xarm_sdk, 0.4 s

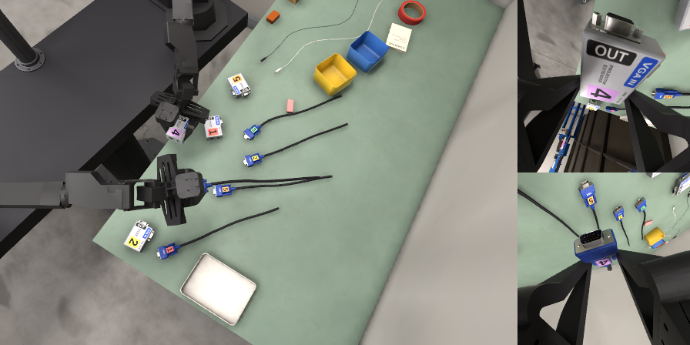R 518 4 200, 28 63 -72, -74 62 26, 30. L 336 90 99, 12 -48 -87, 94 33 -6, 49. Camera 732 -132 992, -16 30 -94, 78 63 7
right.set_servo_cartesian([517.7, 3.8, 199.7, 160.0, 40.0, -143.5])
right.set_gripper_position(385)
left.set_servo_cartesian([336.3, 90.4, 98.7, -175.9, 29.6, 111.6])
left.set_gripper_position(635)

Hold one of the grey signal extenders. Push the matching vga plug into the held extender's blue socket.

right.set_servo_cartesian([463.7, 28.0, 231.4, 132.2, 24.1, -171.6])
right.set_gripper_position(256)
left.set_servo_cartesian([325.9, 105.1, 169.2, -164.6, 35.5, 131.4])
left.set_gripper_position(506)
